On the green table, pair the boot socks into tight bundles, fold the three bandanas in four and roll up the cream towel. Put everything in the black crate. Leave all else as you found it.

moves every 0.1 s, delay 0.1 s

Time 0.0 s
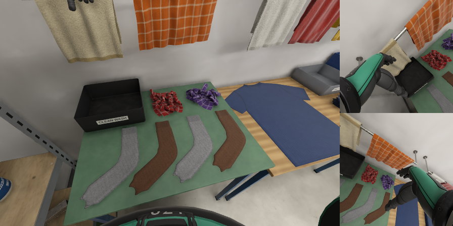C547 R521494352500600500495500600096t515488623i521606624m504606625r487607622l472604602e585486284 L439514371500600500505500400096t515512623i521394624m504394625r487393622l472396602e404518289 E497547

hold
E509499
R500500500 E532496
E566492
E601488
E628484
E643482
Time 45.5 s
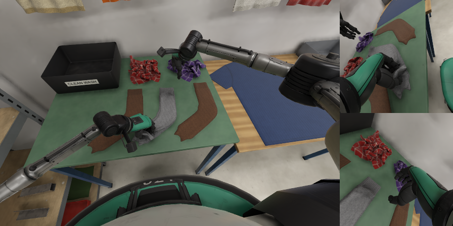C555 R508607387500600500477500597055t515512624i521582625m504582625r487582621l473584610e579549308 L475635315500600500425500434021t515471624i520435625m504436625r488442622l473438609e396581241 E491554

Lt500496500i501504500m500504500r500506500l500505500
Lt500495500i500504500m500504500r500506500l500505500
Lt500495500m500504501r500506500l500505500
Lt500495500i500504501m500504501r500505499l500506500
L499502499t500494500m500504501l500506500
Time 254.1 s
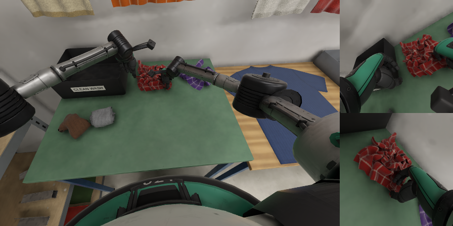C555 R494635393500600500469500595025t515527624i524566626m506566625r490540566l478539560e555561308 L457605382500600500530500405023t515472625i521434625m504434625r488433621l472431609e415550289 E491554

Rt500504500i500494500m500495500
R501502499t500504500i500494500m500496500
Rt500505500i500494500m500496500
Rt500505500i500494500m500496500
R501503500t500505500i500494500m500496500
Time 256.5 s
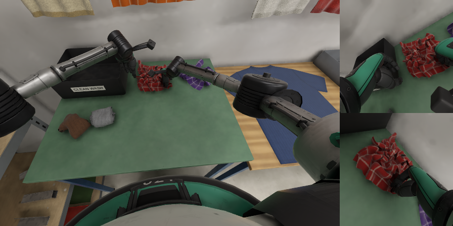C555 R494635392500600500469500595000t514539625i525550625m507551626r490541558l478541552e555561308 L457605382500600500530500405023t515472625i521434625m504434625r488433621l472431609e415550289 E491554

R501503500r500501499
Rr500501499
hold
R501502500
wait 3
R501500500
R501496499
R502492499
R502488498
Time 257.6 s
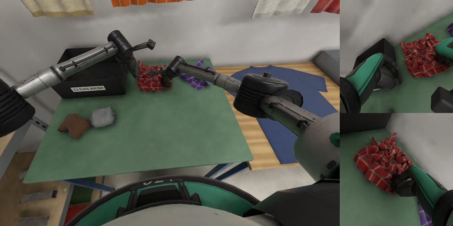C555 R494634392500600499469501595000t514540625i525549625m507551626r490542557l478541552e556561308 L457605382500600500530500405023t515472625i521434625m504434625r488433621l472431609e415550289 E491554

R504486497
R506486495500499500500
R509488494500494500500
R510490493500489500500
R510493494500488500500
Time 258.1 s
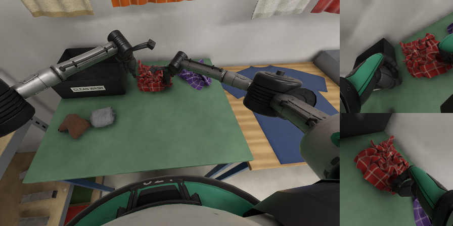C555 R497628390500600500467500594000t514540625i525549625m507551626r490542557l478541552e563560308 L457605382500600500530500405023t515472625i521434625m504434625r488433621l472431609e415550289 E491554

R509495494500488501500
R507498495500490501500
R506498497500493500500
R503499498
R501499499500499500500
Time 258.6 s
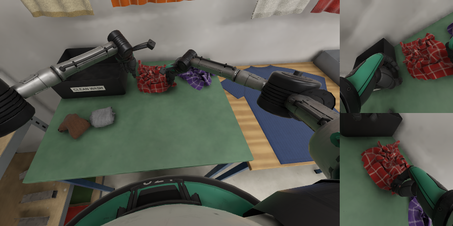C555 R501626388500600501450499587000t514540625i525549625m507551626r490542557l478541552e571559307 L457605382500600500530500405023t515472625i521434625m504434625r488433621l472431609e414550289 E491554

hold
R500500500
hold
hold
hold
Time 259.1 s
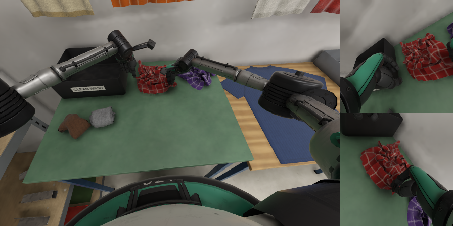C555 R501626388500600501449499586000t514540625i525549625m507551626r490542557l478541552e571559307 L457605382500600500530500405023t515472625i521434625m504434625r488433621l472431609e414550288 E491554

Lt500501500i500498501
Lt499508501i500490502m500494501r500504498
Lt499522502i501476503m501483503r501517487l503511496
Lt500530500i502471500m502469501r502528466l506524482
Lt501530497i502474497m502468499r502521455l507528464
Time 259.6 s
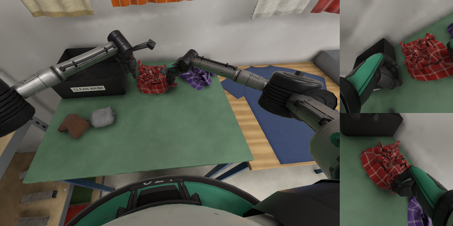C555 R501626388500600501449499586000t514541625i525550625m507551626r490542557l478541552e571559307 L457605382500600500530500405041t514481626i521422628m504427627r488440617l473434609e414550288 E491554

Lt501520497i502483496r501508461l504518459
Lm501489498r500499480l501505470
Lt500504499r500499493
Lr500500498l500499496
Ll500500498
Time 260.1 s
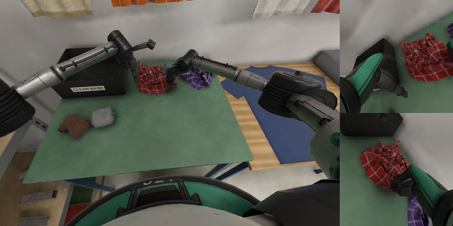C555 R501626388500600501449499586000t515541625i525550625m507551626r490542557l478541552e571559307 L457605382500600500530500405096t515512623i524394624m506394625r490460568l479461561e414550288 E491554

Lr500500499l500500499
R500498500
R501495499500499500500
R502490499500498500500
R503486498500498500500
R504483498499497500500
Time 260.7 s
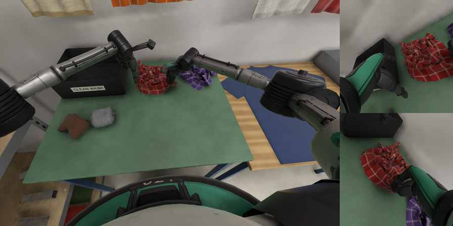C555 R501623387500600501448499585000t515541625i525550625m507551626r490542557l478541552e572558307 L457605382500600500530500405096t515512623i524394624m506394625r490460566l478461560e415550288 E491554

R504480497499497500500
R505479497500496500500e511488501
R505479496500496500500
R506479496499496500500
R506479496499497500500
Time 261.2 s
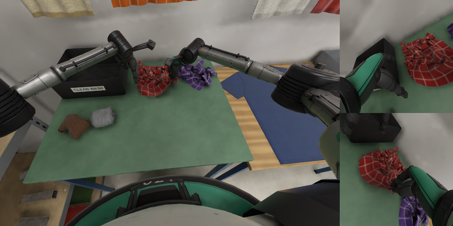C555 R504614386500600500443500582000t515541625i525550625m507551626r490542557l478541552e577554307 L457606382500600500530500405096t515512623i524394624m506394625r490460566l478461560e415550289 E491554

R506479496500497500500
R506479496500497500500
R506479496500497500500
R507480496500496500500
R507481495499496500500
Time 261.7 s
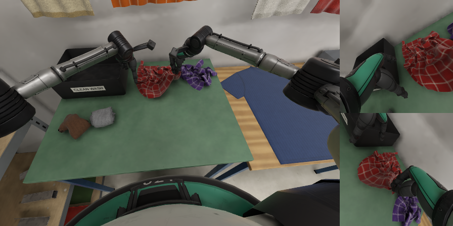C555 R507603384500600500438500579000t515541625i525550625m507551626r490542557l478541552e583550306 L457606382500600500530500405096t515512623i524394624m506394625r490460566l478461560e415550288 E491554

R507482496499497500500
R505485496500498500500
R504489497
R503493498500499500500
hold
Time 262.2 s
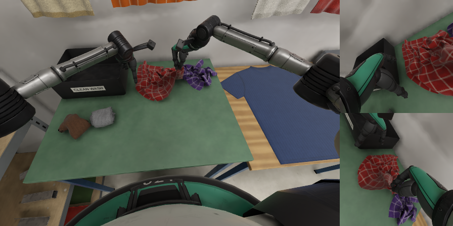C555 R510596382500600500435500576000t515541625i525550625m507551626r490542557l478541552e587548305 L457606382500600500530500405096t515512623i524394624m506394625r490460566l478461560e415550289 E491554

hold
hold
hold
R501497499
R502493498500499500500
R503489497
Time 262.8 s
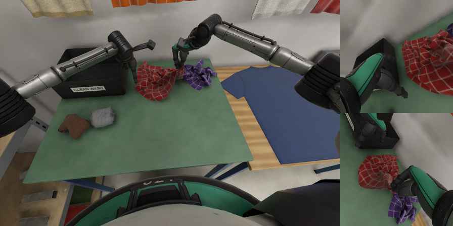C555 R510595382500600500435500576000t515541625i525550625m507551626r490542557l478541552e587547305 L457606382500600500530500405096t515512623i524394624m506394625r490460566l478461560e415550288 E491554

R504487496500499500500
R504486496
R505485496499499500500
R505484495
R506484495500498500500
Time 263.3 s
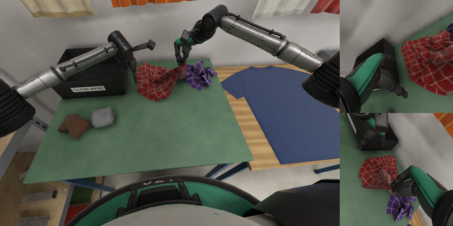C555 R512588380500600500433500575000t515541625i525550625m507551626r490542557l478541552e590545304 L457606382500600500530500405096t515512623i524394624m506394625r490460566l478461560e415550289 E491554

R505484495
R505484496
R505484496499499500500e505492499
R505485495e505492499
R505486496500499499500e505492499
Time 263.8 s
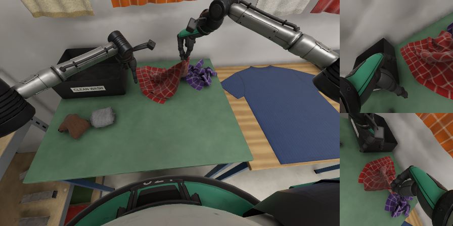C555 R515580378500600500432500573000t515541625i525550625m507551626r490542557l478541552e593542303 L457606382500600500530500405096t515512623i524394624m506394625r490460566l478461560e415550289 E491554

R504487497500499500500 Le500496502
R503490497
R502492498 L500499500
hold
hold
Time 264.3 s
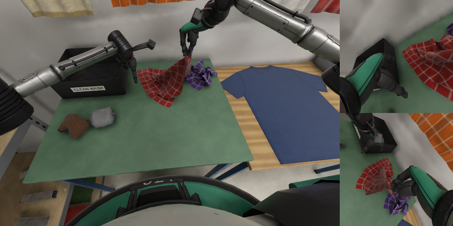C555 R517575377500600499431500572000t515541625i525550625m507551626r490542557l478541552e595539303 L457605382500600500530500405096t515512623i524394624m506394625r490460566l478461560e414549289 E491554

hold
hold
hold
R501500500 L502499497t500497501i500503501m500503500
R502500501500499500500 L503500494501500500500t500492501i500508501m500509500
R503500502 L504501490t500488501i500511501m500512500
